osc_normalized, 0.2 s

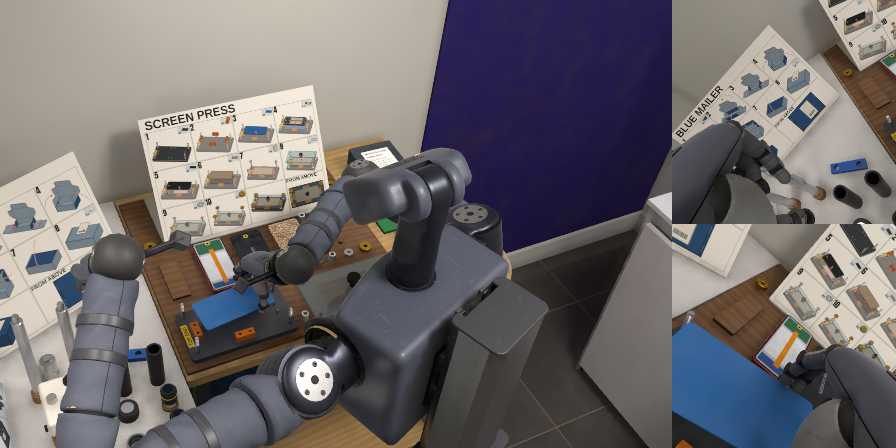R 411 -1 84, 9 2 -100, 97 -24 8, 69, tips 15 5 124, 24 89 125, 6 89 125, -10 42 56, -22 42 51. L 400 310 321, -1 0 -100, -97 25 0, 14, tips 15 -27 124, 15 -67 125, 6 -43 74, -10 -40 66, -21 -39 60. Base. Camera -383 739 1311, 46 -57 -68, -73 -67 7

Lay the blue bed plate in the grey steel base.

[-0.037, -0.016, -0.086, 0.000, -0.008, -0.148, -0.13, 0.000, 0.000, 0.000, 0.000, 0.000, 0.000, 0.000, 0.000, 0.000, 0.000, 0.000, 0.000, 0.000, 0.000, 0.000, 0.000, 0.000, 0.000, 0.000, 0.000, 0.000, 0.72, 0.000, 0.000, 0.000, 0.000, 0.000, 0.000, 0.000, 0.000, 0.000, 0.000, 0.000, 0.000, 0.000, 0.000, 0.000, 0.000, 0.000, 0.000]
